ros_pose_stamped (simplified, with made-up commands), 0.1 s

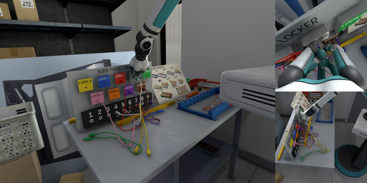R 689 305 246, 64 5 -76, -66 -46 -59, 25, tips 0 16 122, 10 13 143, -15 -21 76, 12 -15 98, -9 14 143. Base. Camera -133 503 386, 94 -23 -27, -25 -97 -7
pose: {position: {x: 0.6889, y: 0.3053, z: 0.2457}, orientation: {x: -0.807, y: 0.481, z: -0.281, w: 0.198}}
gripper: {position: 0.0245}
thumb: {thumb_x: 0.0000, thumb_y: 0.0165, thumb_z: 0.1216}
index: {index_x: 0.0099, index_y: 0.0133, index_z: 0.1432}
middle: {middle_x: -0.0149, middle_y: -0.0205, middle_z: 0.0757}
ring: {ring_x: 0.0118, ring_y: -0.0148, ring_z: 0.0978}
little: {little_x: -0.0087, little_y: 0.0138, little_z: 0.1431}
base: {forward: 0.0000, left: 0.0000, turn_left: 0.000}

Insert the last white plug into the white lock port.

pose: {position: {x: 0.6906, y: 0.3063, z: 0.2473}, orientation: {x: -0.807, y: 0.477, z: -0.283, w: 0.204}}
gripper: {position: 0.0316}
thumb: {thumb_x: 0.0000, thumb_y: 0.0275, thumb_z: 0.1045}
index: {index_x: 0.0073, index_y: -0.0056, index_z: 0.1468}
middle: {middle_x: -0.0128, middle_y: -0.0182, middle_z: 0.0914}
ring: {ring_x: 0.0120, ring_y: -0.0169, ring_z: 0.0928}
little: {little_x: -0.0022, little_y: -0.0030, little_z: 0.1443}
base: {forward: -0.0001, left: -0.0001, turn_left: 0.000}
